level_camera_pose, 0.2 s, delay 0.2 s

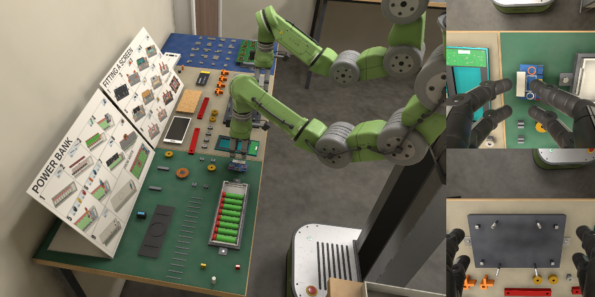R 157 761 1150, 0 100 0, -15 0 -99, 126, tips 18 -74 147, 18 74 147, -18 74 147, -18 -74 147. L 66 831 851, 0 100 0, -20 0 -98, 19, tips 18 18 146, 18 -18 146, -18 -18 146, -18 18 147. Base. Camera 899, 1 69 72, 100 -1 0
R539690538500600500485500401126t500500500i500500500m500500500r500500500 L517708463500600500480500402019t500500500i500500500m500500500r500500500 B500500500

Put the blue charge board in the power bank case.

L517708463500600500480500402110t500550503i500448502m500448502r500553502
